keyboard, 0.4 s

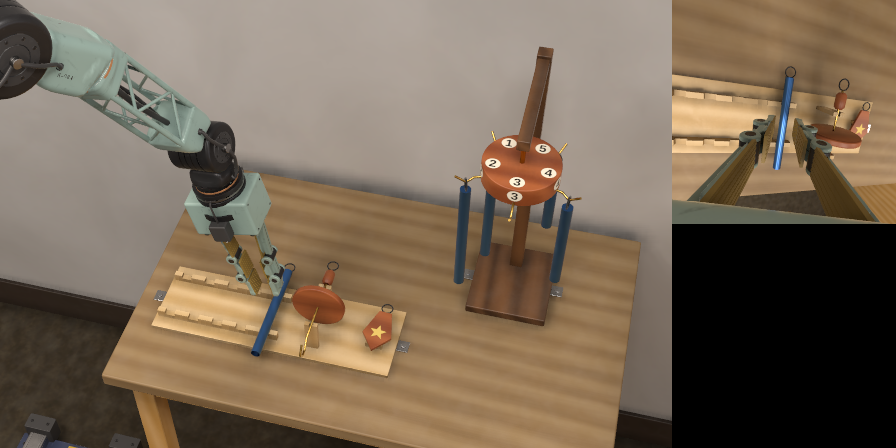R -182 1601 1311, 23 97 -6, 94 -24 -26, 32. Camera 2414, -2 74 67, 100 3 0

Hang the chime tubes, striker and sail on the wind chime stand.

> d8 f37 s2
